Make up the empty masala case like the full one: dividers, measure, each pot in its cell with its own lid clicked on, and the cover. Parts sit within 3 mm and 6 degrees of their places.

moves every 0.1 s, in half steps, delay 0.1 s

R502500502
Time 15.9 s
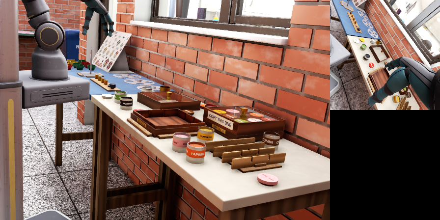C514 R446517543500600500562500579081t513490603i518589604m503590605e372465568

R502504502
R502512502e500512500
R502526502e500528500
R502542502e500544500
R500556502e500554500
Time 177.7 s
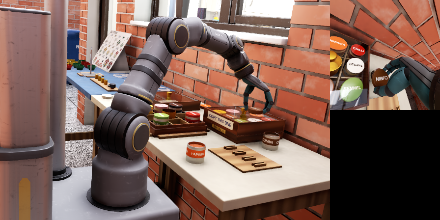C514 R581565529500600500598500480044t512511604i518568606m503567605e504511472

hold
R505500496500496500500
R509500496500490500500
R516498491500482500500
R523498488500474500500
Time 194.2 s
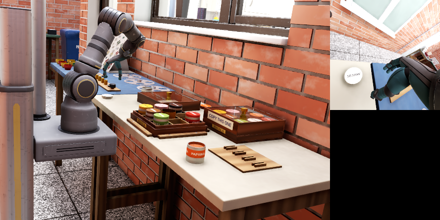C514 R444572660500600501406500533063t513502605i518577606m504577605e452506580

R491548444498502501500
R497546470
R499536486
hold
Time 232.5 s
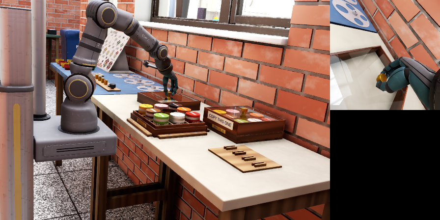C514 R512581638500600500567500574017t513524604i518555605m504552605e446501566

R501432492
R500408473
R500396450500502500500
R501402422
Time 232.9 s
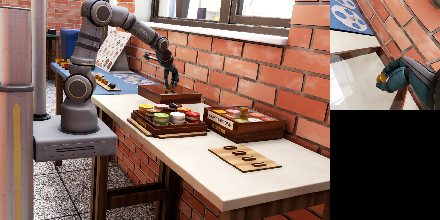C514 R512570636500600500567500574017t513524604i518555605m504552605e441500565

R501414399500504500500
R500434380e417500500
R499450368e424504502
R500468360498502501500
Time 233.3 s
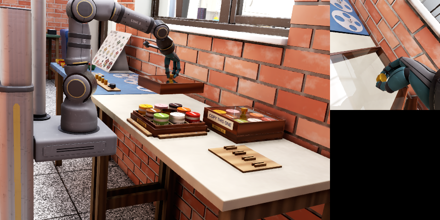C514 R512557620500600501568499573017t513524604i518555605m504552605e428500564

R500480357498504501500
R502490356
R500496357
R499500356498504501500
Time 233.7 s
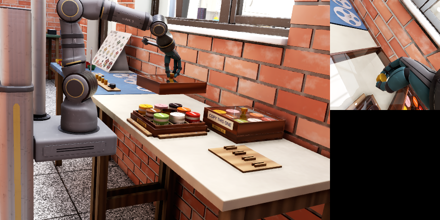C514 R512554598500600500569499572017t513524604i518555605m504552605e419500564

R499502356
R500506357
R501510362498502501500
R501516372498504501500
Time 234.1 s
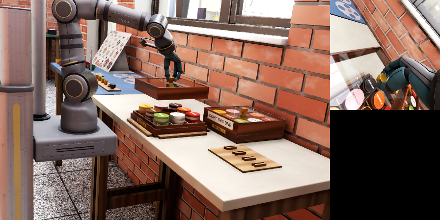C514 R511554576500600500570499571017t513524604i518555605m504552605e417501563

R500522390
R500528420
R500532453
R500530477
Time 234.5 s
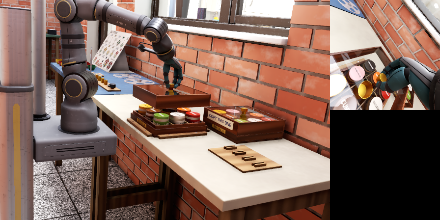C514 R511558560500600500571500570017t513524604i518555605m504552605e420500561

R501520492
R502510496
R502504499
hold
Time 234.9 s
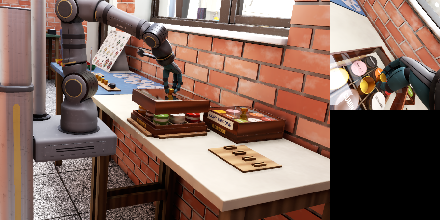C514 R511562558500600500571500570017t513524604i518555605m504552605e422500560

hold
hold
hold
hold
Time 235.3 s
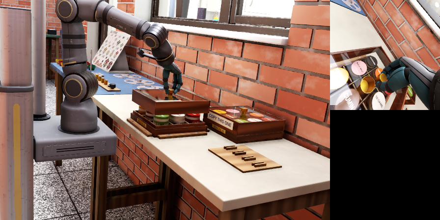C514 R511562558500600500572500570017t513524604i518555605m504552605e422500560

R501498502
hold
hold
R504502509497496502500
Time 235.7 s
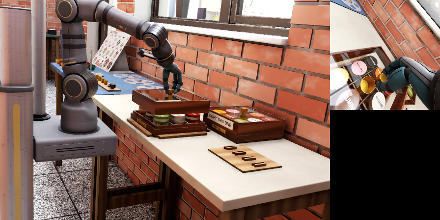C514 R511562558500600500572500570017t513524604i518555605m504552605e422500560

R508506514494494505500
R508514514
R504520509
R502526503
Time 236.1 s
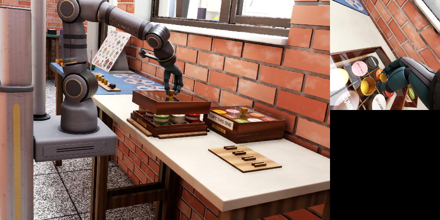C514 R512564559498600497570503571017t513524604i518555605m504552605e423500560

R501526502498500501500
R500520500
hold
hold
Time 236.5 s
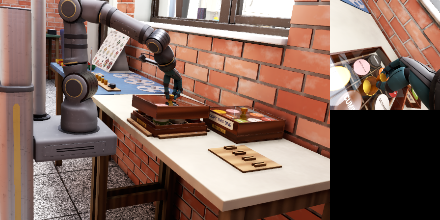C514 R512568560497600496570504572017t513524604i518555605m504552605e424500560

hold
hold
R503502500498500501500
R504506502497502502500
